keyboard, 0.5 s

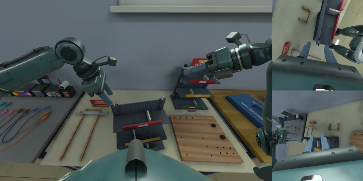R 209 191 313, -61 64 46, 79 50 35, 20. L -115 286 274, 30 95 5, 15 1 -99, 46. Base. Head 0 42. Camera 641, 0 67 74, 100 0 0

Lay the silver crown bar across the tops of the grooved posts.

L> a85 f61 w26 k1 e4 j6
